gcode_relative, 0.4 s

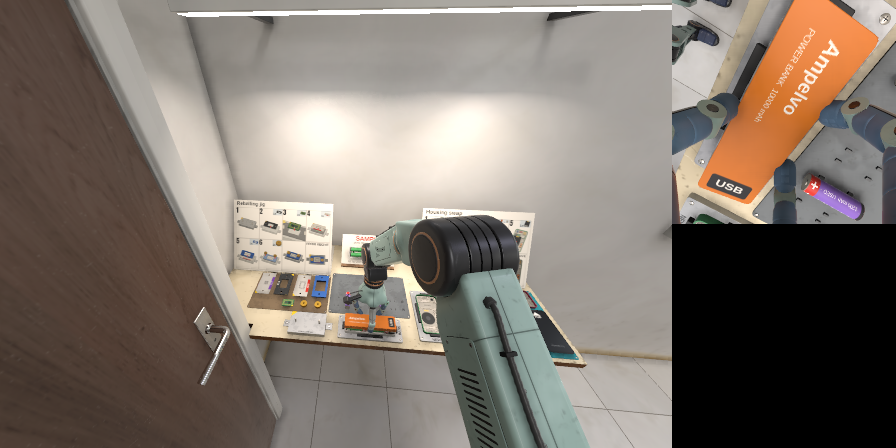R 496 112 39, -16 0 -99, 99 -5 -16, 58, tips 0 -43 147, 29 18 145, -29 18 145. Base. Camera 59 212 737, 81 2 -58, 3 -100 0

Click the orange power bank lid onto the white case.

G91 G1 X-5.0 Y-0.2 Z0.0 A-0.3 B-5.4 C0.0 S43.3
